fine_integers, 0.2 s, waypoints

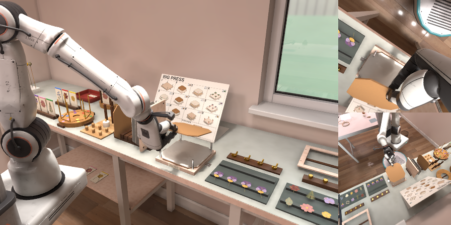R 380 -396 171, 92 -30 -27, -22 19 -96, 0, tips 21 52 177, 24 72 178, 9 64 89, -15 61 79, -32 59 72. Base. Camera -535 -654 664, 88 26 -39, 28 -96 -2
38048,-39639,17091,-11000,17127,-11880,0,2147,5214,17683,2382,7156,17777,879,6418,8914,-1475,6084,7935,-3180,5906,7178,0,0,0

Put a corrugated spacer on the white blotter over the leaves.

37774,-39587,12236,-10818,17290,-11913,0,2536,6910,17181,2482,6652,17576,881,6343,8877,-1505,6123,7908,-3126,5900,7176,-3,-9,1
